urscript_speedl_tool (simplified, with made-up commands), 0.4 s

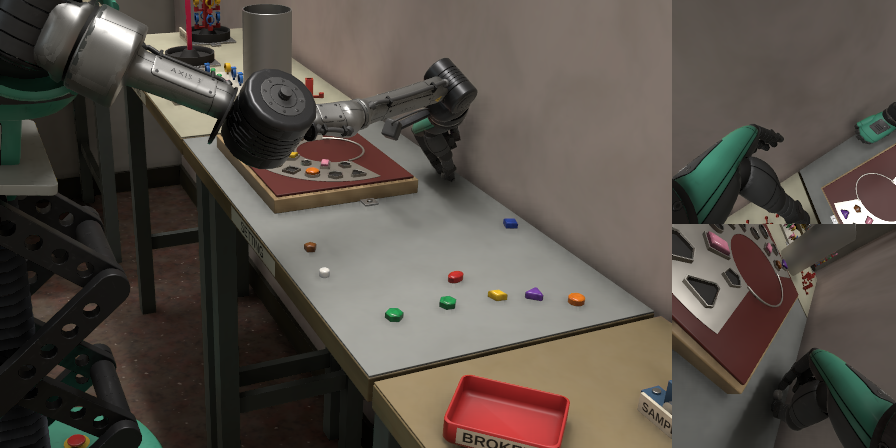R 194 547 1392, 37 91 19, -40 -3 92, 8, tips 15 29 124, 15 61 126, 7 44 74, -10 40 66, -21 39 60. L 19 192 1538, 0 100 0, -92 0 -39, 96, tips 15 12 123, 21 -106 124, 4 -106 125, -13 -107 122, -28 -104 102. Base. Camera 563, 1 42 91, 100 -3 0

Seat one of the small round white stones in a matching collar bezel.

right: speedl(in_tool([-0.001, -0.001, -0.004, 0.00, 0.00, 0.00]), a=5)
right: rq_move(255)
right: set_thumb([-0.001, 0.009, 0.000])
right: set_index([0.002, -0.018, -0.001])
right: set_middle([0.000, 0.000, 0.000])
right: set_ring([0.000, 0.000, 0.000])
right: set_little([0.000, 0.000, 0.000])
left: speedl(in_tool([0.000, 0.000, 0.000, 0.00, 0.00, 0.00]), a=5)
left: rq_move(0)
left: set_thumb([0.000, 0.000, 0.000])
left: set_index([0.000, 0.000, 0.000])
left: set_middle([0.000, 0.000, 0.000])
left: set_ring([0.000, 0.000, 0.000])
left: set_little([0.000, 0.000, 0.000])
set_base([0.000, 0.000, 0.000])
